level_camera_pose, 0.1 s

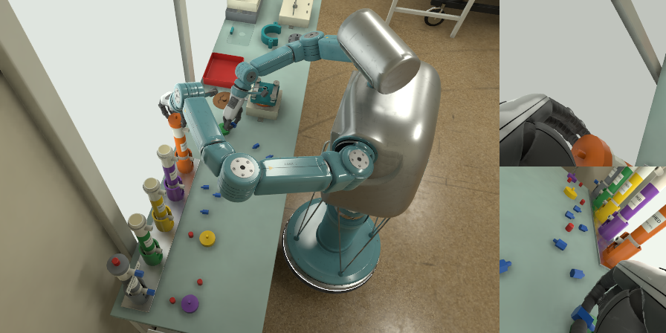R -34 1216 993, 0 100 0, -61 0 -79, 2, tips 18 34 106, 18 59 107, 6 44 63. L -207 973 823, 0 100 0, 73 0 -68, 44, tips 15 -16 124, 22 -75 125, 4 -76 125. Base. Camera 1254, 2 83 55, 100 -3 0
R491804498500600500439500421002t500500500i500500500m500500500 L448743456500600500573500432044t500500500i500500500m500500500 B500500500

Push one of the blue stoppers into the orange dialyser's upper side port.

R496812497500600500443500418000t502515492i503485492 L448743456500600500573500432029t503463488i499523494m501513496
